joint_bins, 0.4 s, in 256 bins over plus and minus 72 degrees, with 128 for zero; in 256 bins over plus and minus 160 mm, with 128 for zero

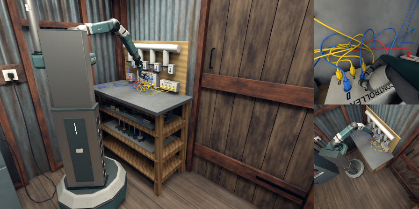R joints 42 69 75 9 -122, 540 -488 963, 14 -82 -56, 39 56 -73, 3, tips 19 34 124, 16 60 126, 7 45 63. Torso joints 859. Base. Camera -1179 -460 1325, 93 -7 -35, -7 -100 1

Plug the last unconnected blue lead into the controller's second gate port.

124 117 148 119 130 44 126 121 128 128 135 127 128 127 135 128 128 128 128
